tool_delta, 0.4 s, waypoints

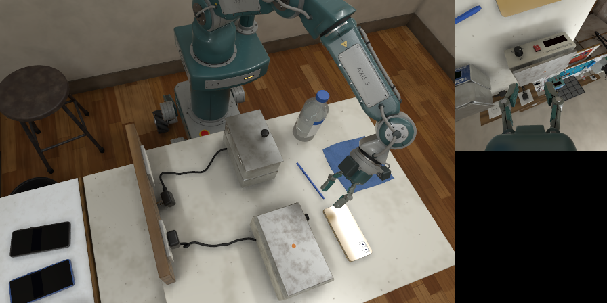R 290 686 257, -45 77 -45, 31 -33 -89, 42. Base. Camera 838, 6 88 47, 100 -7 0

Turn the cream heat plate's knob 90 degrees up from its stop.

R493508484509500494500 B500500500
